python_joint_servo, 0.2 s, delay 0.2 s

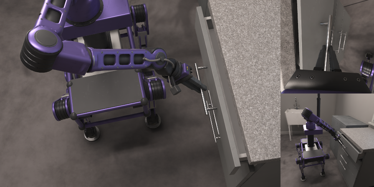R joints 19 67 62 127 -137 27 -31, 384 358 761, 23 61 -76, -3 -77 -63, 12. Torso joints 45. Camera 870 159 1921, -41 -1 -91, 18 98 -9
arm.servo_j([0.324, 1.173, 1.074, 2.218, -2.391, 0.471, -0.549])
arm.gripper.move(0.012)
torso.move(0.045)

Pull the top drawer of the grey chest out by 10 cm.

arm.servo_j([0.403, 1.157, 1.070, 2.271, -2.421, 0.451, -0.562])
arm.gripper.move(0.000)
